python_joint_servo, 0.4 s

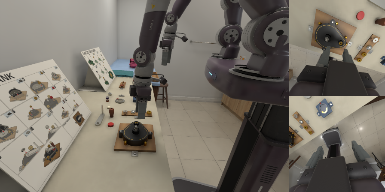R joints 2 8 20 123 1 30 3, 350 -197 255, 0 0 -100, -10 -100 0, 94. L joints -5 35 29 105 -2 10 33, 396 163 99, 1 0 -100, 45 -89 0, 43. Torso joints 842. Base. Camera 273 661 387, 20 -90 -38, -97 -24 7
right.servo_j([0.033, 0.133, 0.351, 2.140, 0.009, 0.521, 0.055])
right.gripper.move(0.094)
left.servo_j([-0.080, 0.615, 0.507, 1.834, -0.030, 0.174, 0.573])
left.gripper.move(0.043)
torso.move(0.842)
base.move(0.000, 0.000, 0.000)

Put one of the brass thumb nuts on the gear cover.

right.servo_j([0.166, 0.177, 0.335, 2.074, -0.001, 0.553, 0.001])
left.servo_j([-0.360, 0.655, 0.475, 1.763, 0.014, 0.239, 0.694])
